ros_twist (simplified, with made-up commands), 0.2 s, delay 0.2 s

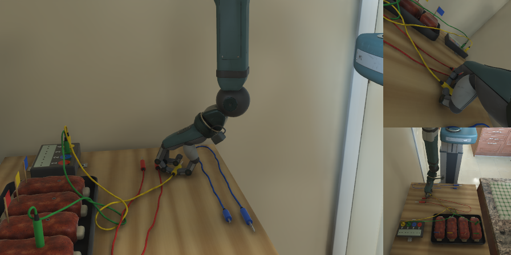R 520 -162 -5, 10 -4 -99, 93 -36 10, 0, tips 18 35 105, 20 57 107, 6 43 72. Base. Camera 583 795 444, -10 -94 -32, -99 11 0

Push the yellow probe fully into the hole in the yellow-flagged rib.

twist: {linear: {x: 0.000, y: 0.000, z: 0.000}, angular: {x: 0.00, y: 0.00, z: 0.00}}
gripper: {position: 0.000}
thumb: {thumb_x: 0.000, thumb_y: 0.000, thumb_z: 0.000}
index: {index_x: 0.001, index_y: 0.000, index_z: 0.005}
middle: {middle_x: -0.001, middle_y: 0.000, middle_z: -0.008}
cmd_vel: {linear: {x: 0.000, y: 0.000}, angular: {z: 0.00}}
